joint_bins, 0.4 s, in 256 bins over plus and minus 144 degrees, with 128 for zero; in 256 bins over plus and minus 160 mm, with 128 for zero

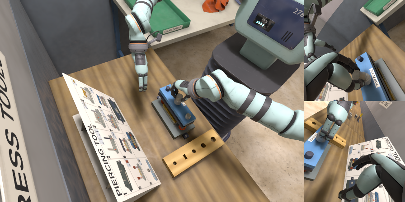R joints 43 57 -38 100 99 -72 5, 490 -207 187, 0 0 -100, 59 81 0, 65, tips 13 0 104, 20 78 105, 5 79 105. L joints 70 28 -71 92 97 -61 5, 415 -74 165, 0 1 -100, -9 100 1, 18, tips 14 -22 104, 20 -54 105, 5 -52 105. Torso joints 374. Base. Camera 784 114 741, -40 -35 -85, -75 66 9

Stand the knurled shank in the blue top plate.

128 128 128 128 128 128 128 205 128 128 128 128 128 128 128 128 128 131 118 132 106 158 101 86 12 127 128 128 128 128 128 128 128 128 128 128 128 128
